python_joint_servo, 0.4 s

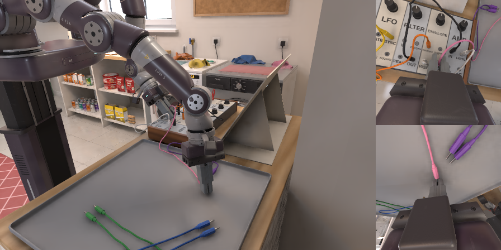R joints 10 82 22 26 -14 42 -120, 609 -326 881, 11 -19 -98, 87 50 0, 2. L joints -28 50 38 101 8 -49 2, 443 16 932, 61 -20 -76, -32 -95 0, 9. Torso joints 879. Base. Camera 655 -825 1286, -16 89 -42, 99 16 -3
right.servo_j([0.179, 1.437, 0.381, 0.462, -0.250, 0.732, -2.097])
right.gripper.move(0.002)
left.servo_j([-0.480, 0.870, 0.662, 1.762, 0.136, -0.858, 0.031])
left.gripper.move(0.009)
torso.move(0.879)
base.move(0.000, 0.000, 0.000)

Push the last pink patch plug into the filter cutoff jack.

right.servo_j([0.178, 1.456, 0.365, 0.451, -0.248, 0.741, -2.100])
right.gripper.move(0.000)
left.servo_j([-0.479, 0.900, 0.666, 1.736, 0.133, -0.874, 0.033])
left.gripper.move(0.000)
